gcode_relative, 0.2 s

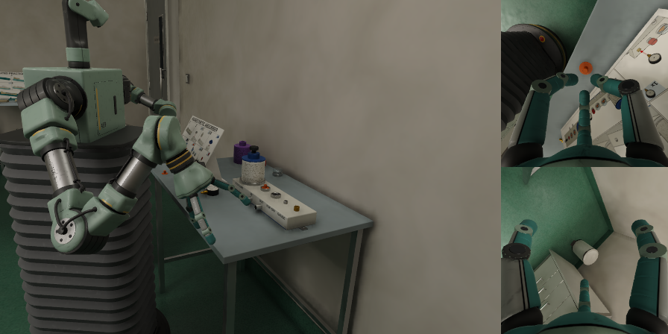R 504 -349 190, 53 0 -85, 70 -56 44, 142, tips 0 -82 147, 71 41 147, -71 41 147. L 131 527 77, -8 -4 -100, 0 100 -4, 23, tips 0 19 146, 17 -10 146, -17 -10 146. Base. Camera 591 -1076 547, -2 96 -29, 100 4 5

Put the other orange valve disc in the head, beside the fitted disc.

T2 G91 G1 X-1.9 Y-2.3 Z-6.9 A-0.1 B0.1 C0.5 S23.3
